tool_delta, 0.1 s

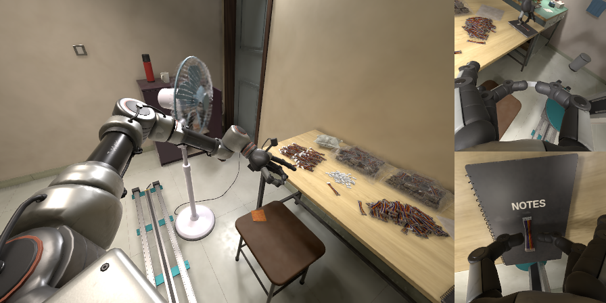R 728 595 161, 2 100 -7, 37 -7 -93, 18, tips 0 -19 129, 23 103 128, 0 17 130, -23 103 128. L 196 427 454, 72 44 -54, -50 -23 -84, 11, tips 0 17 129, 23 -86 140, 0 -11 132, -23 -87 141. Base. Camera 1382, 0 55 83, 100 0 0

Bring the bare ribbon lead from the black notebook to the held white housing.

R501500501500500500501t500500500i500499500m500500500r500499500 L510503507493518473489t500497498i500500500m500506496r500500500 B500500500
